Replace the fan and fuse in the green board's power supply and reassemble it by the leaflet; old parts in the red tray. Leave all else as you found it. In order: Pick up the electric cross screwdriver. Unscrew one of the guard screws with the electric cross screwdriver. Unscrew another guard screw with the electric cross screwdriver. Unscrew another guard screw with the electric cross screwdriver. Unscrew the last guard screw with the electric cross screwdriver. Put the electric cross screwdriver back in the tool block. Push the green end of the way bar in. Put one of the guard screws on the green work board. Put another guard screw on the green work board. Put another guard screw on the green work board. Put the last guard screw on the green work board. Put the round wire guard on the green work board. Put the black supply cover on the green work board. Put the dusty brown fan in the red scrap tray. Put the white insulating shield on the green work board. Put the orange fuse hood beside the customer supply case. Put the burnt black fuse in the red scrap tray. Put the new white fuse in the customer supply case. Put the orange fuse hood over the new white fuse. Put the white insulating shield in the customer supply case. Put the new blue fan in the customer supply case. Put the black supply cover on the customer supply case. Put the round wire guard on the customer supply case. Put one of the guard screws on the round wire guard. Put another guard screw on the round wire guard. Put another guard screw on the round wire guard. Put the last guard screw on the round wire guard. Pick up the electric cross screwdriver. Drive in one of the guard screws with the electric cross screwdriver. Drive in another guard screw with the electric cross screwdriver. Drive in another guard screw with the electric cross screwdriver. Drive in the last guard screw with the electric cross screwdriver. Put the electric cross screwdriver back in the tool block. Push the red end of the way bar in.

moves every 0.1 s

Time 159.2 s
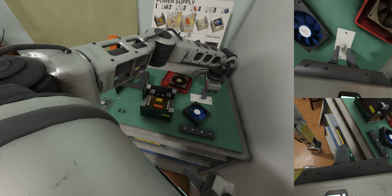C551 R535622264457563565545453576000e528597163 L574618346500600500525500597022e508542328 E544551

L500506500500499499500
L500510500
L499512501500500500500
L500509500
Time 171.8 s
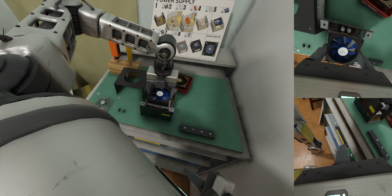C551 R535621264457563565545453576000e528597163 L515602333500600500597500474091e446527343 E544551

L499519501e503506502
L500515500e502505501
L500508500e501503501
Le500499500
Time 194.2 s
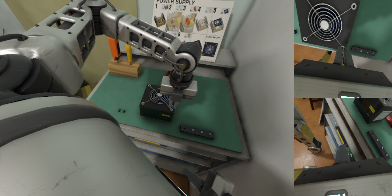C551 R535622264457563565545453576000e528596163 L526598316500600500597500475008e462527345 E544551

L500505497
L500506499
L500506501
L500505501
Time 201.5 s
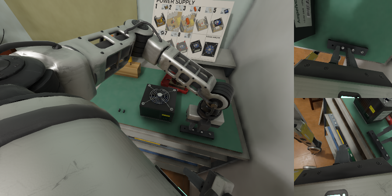C551 R535622264457563565545453576000e528596163 L551618301500600500597500475021e492541337 E544551

L500506501
L499508500
L500507500
L500504500
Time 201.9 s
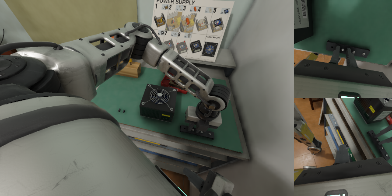C551 R535622264457563565545453576000e528596163 L551621301500600500597500474021e492542337 E544551

hold
hold
L500500500
L500500500500500500479
hold
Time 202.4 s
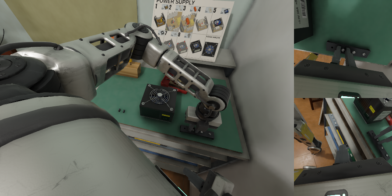C551 R535622264457563565545453576000e528596163 L550621301500600500597500474008e492542337 E544551

hold
hold
L500498500
L500490500
L499481501e498487503
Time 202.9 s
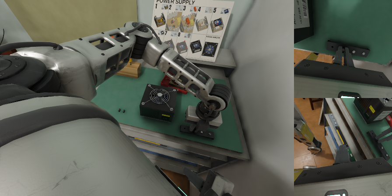C551 R535622264457563565545453576000e528596163 L550619301500600500597500474007e492541337 E544551

L495473502e495480505
L490468504e488481507
L479467509e476483510
L469470514e465482512
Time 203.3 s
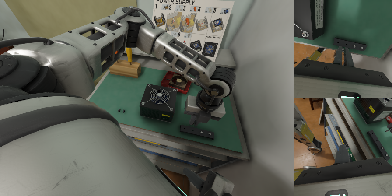C551 R535622264457563565545453576000e528596163 L545606303501600500597499474007e486533341 E544551

L462477517
L458482518
L456487519
L456490520
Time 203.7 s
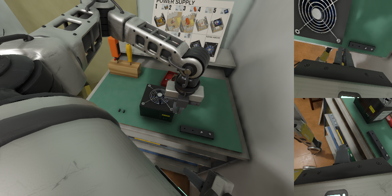C551 R535622264457563565545453576000e528596163 L527597311501600500597499474007e464528345 E544551

L455493520
L455494520
L457495519
L459497517
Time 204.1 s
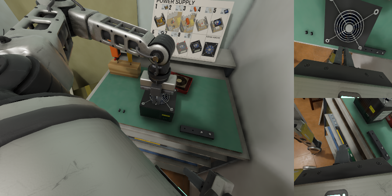C551 R535622264457563565545453576000e528596163 L508594320501600499597499474007e439528341 E544551

L466502514
L476506511
L488507506
L496506502
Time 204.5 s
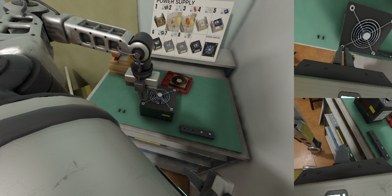C551 R535622264457563565545453576000e528596163 L497596325500600499597499474007e426529335 E544551

hold
hold
hold
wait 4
L500502500
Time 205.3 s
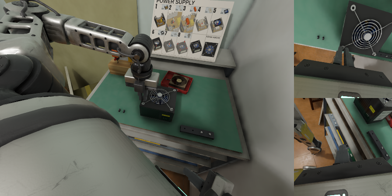C551 R535622264457563565545453576000e528596163 L497597325500600500597500474007e426530335 E544551

L500504498
L500505497
L500505498
L500505499
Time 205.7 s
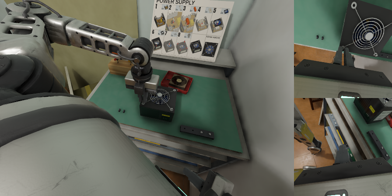C551 R535622264457563565545453576000e528596163 L497599324500600500597500474007e426530336 E544551

L500505499
L500506500
L500506500
L500505500
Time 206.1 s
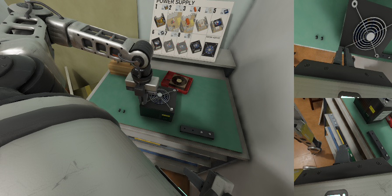C551 R535622264457563565545453576000e528597164 L497600324500600500597500474007e427531336 E544551

L500500500
hold
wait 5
L500501500
L500502500
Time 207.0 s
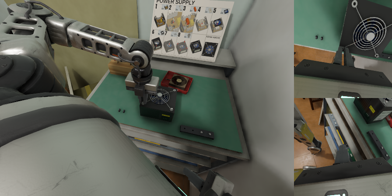C551 R535622264457563565545453576000e528596163 L497600324500600500597500474007e427531336 E544551

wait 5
L500502499
hold
L499502500
L498502501
L499502501
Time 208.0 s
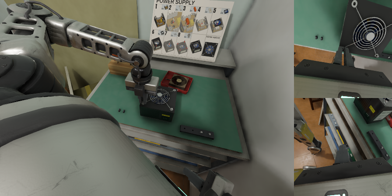C551 R535622264457563565545453576000e528596163 L496600324501600500597499474007e426531336 E544551

L500502501
L501502501
hold
L502502501
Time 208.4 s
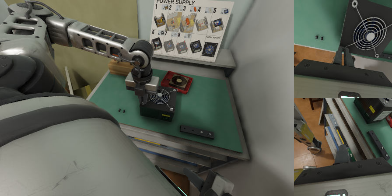C551 R535622264457563565545453576000e528597163 L497600324500600499597500474007e427531336 E544551

L502502500
L502501499
hold
L501502498
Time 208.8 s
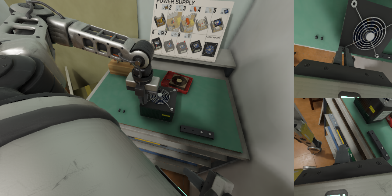C551 R535622264457563565545453576000e528596163 L497600324500600500597500474007e428531336 E544551

L500502498
L499502497
L498502498
L497501499
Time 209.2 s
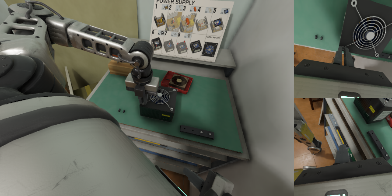C551 R535622264457563565545453576000e528596163 L497600323500600500597500474007e427531336 E544551

L497502500
L498502501
L499501501
L500501501
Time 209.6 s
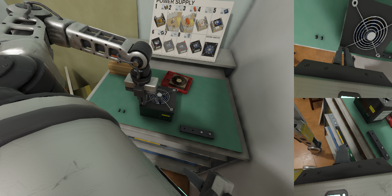C551 R535622264457563565546453576000e528597163 L496601323501600499597499474007e426531335 E544551

hold
L500502500
L500502500
L499502500
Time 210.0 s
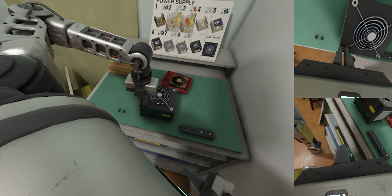C551 R535622264457563565545453576000e528596163 L496602323500600500597500474007e427531336 E544551

L500501500
L500502500
hold
L500503500
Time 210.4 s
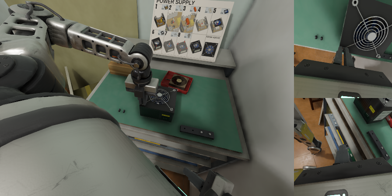C551 R535622264457563565545453576000e528597163 L496602323500600500597500474007e427531336 E544551

hold
L500502500
hold
L500502500
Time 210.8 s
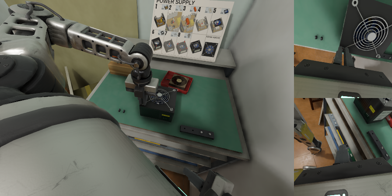C551 R535622264457563565545453576000e528596163 L496602323500600500597500474007e427531336 E544551

hold
L500500500
hold
hold
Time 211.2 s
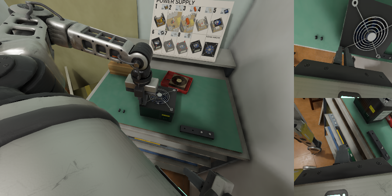C551 R535622264457563565545453576000e528596163 L496602323500600500597500474007e427531336 E544551

hold
hold
L500500500500500500514
hold
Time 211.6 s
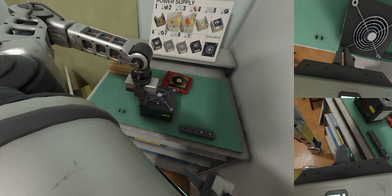C551 R535622264457563565545453576000e528596163 L496602323500600500597500474016e427531336 E544551

hold
hold
L500498500
L500493500
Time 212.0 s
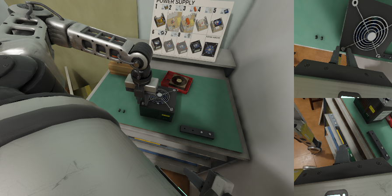C551 R535622264457563565545453576000e528596163 L496601323500600500597500474021e427531336 E544551

L504488499
L513486495
L525488490
L537494486
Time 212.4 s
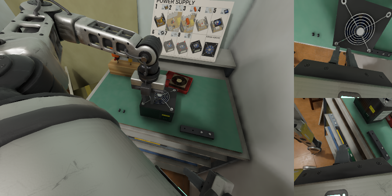C551 R535622264457563565545453576000e528596163 L504596320500600500597500474021e433530339 E544551

L544499483
L547503481
L547505482e559500508
L546507482
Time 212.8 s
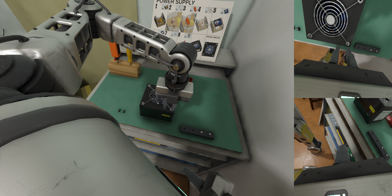C551 R535622264457563565545453576000e528596163 L525597312500600500597500474021e458530345 E544551

L546508482
L546510482
L545513482
L544517483
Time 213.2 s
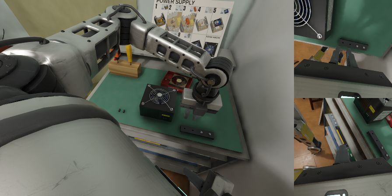C551 R535622264457563565545453576000e528596163 L545602304499600500597500474021e482533342 E544551

L541521485501499499500
L534527487
L524530490
L513527495
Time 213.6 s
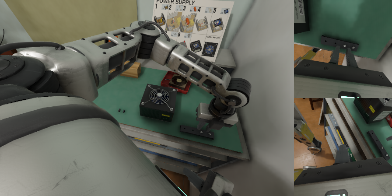C551 R535622264457563565546453576000e528596163 L558614298500600500597500475021e498540335 E544551

L505519499
L502509500
hold
hold
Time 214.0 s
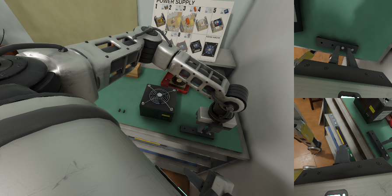C551 R535622264457563565545453576000e528596163 L559617298500600500597500475021e499543333 E544551

L499500501
hold
hold
L500504500500501500500
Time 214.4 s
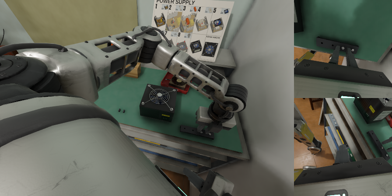C551 R535622264457563565545453576000e528596163 L559618298500600500597500475021e499543334 E544551

L500507500
L499508500
L500507500499500500500
L500505500
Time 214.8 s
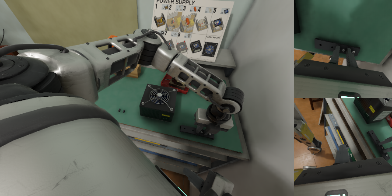C551 R535622264457563565545453576000e528596163 L559621299500600500597500474021e499545333 E544551

hold
hold
L500500500500500500479
hold
hold
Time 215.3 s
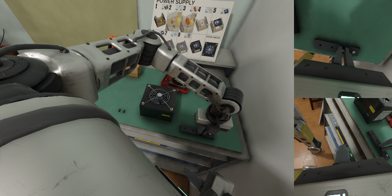C551 R535622264457563565545453576000e528596163 L559621298500600500597500474008e499545333 E544551

hold
L500498500
L500490500
L499481502
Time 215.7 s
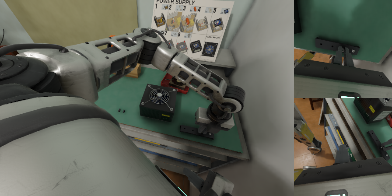C551 R535622264457563565545453576000e528596163 L559618299500600500597500474008e499544333 E544551

L495476509
L490475518
L485476528
L480478536e469482515
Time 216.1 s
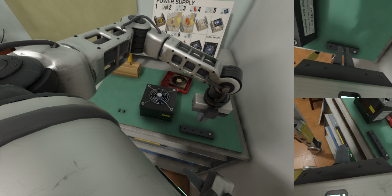C551 R535622264457563565546453576000e528597163 L554607308500600500597499474008e491538338 E544551

L477481540
L477483541
L477485541
L478486542
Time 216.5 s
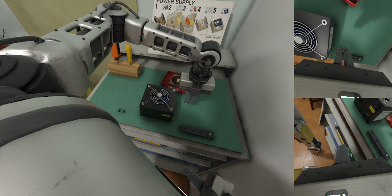C551 R535622264457563565545453576000e528596163 L545601324500600499597499474008e476532343 E544551

L478486542
L478488539
L482493532
L487497524
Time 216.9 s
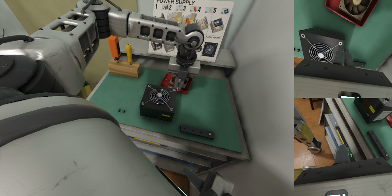C551 R535622264457563565545453576000e528596163 L535596342500600499597499474008e464530345 E544551

L493502513
L498504504
hold
L500501500
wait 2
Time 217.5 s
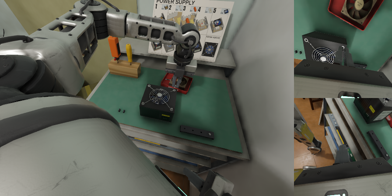C551 R535622264457563565545453576000e528596163 L534597344500600500597500474008e462531345 E544551

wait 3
L500501499
L500503498
L500504497
L500505497
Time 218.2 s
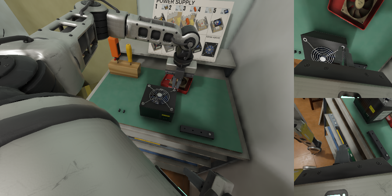C551 R535622264457563565545453576000e528596163 L534598344500600500597500474008e462531345 E544551

L500505498
L500506499
L500506500
L500506500
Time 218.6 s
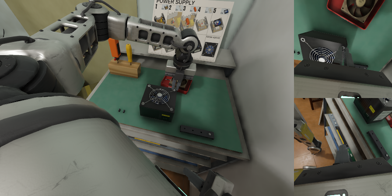C551 R535622264457563565545453576000e528597163 L534600343500600500597500474008e463532345 E544551

L500507500
L500500501
hold
hold
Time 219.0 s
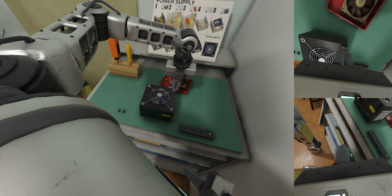C551 R535622264457563565546453576000e528596163 L534600343500600500597500474008e462532344 E544551

L500500499
hold
hold
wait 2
L500501500
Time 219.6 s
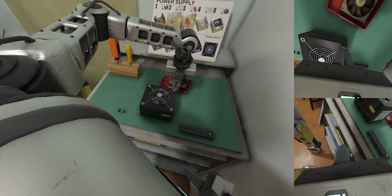C551 R535622264457563565545453576000e528596163 L534600343500600500597500474008e463532345 E544551

L500502500
L500502500
L500503500
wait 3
L500502500
hold
L500502499
L499502500
hold
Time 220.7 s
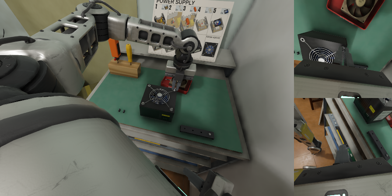C551 R535622264457563565545453576000e528596163 L534600343500600500597500474008e463532345 E544551

L499503501
hold
L500502502
hold
L501503501
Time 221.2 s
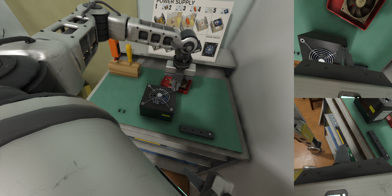C551 R535622264457563565545453576000e528596163 L534601343500600500597500474008e463532345 E544551

L500501499
hold
L500502500
L500502500
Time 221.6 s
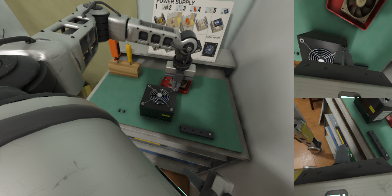C551 R535622264457563565545453576000e528596163 L534601343500600500597500474008e463533345 E544551

L500502500
L500502500
L500502500
L500502500
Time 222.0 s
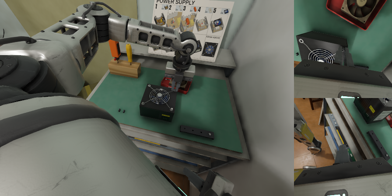C551 R535622264457563565545453576000e528596163 L534602343500600500597500474008e463533345 E544551

L500502500
L500503500
L500504499
L500504500500500501500
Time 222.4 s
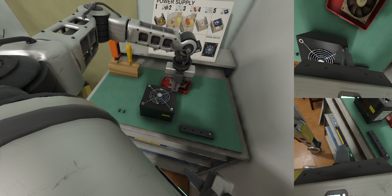C551 R535622264457563565545453576000e528597163 L534602343500600500597500474008e463533345 E544551

hold
L500502500
hold
L499502500
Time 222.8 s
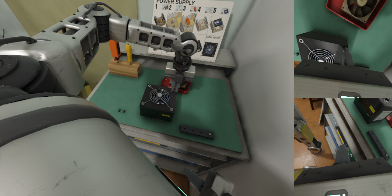C551 R535622264457563565545453576000e528596163 L534603343499600500597501474008e463533345 E544551

L500500500
hold
hold
hold
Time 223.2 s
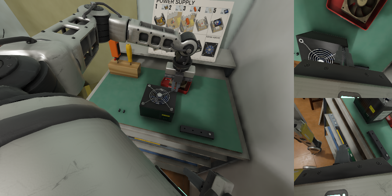C551 R535622264457563565545453576000e528596163 L534602343499600500597500474008e463533345 E544551

hold
L500500500500500500513
hold
L500500500
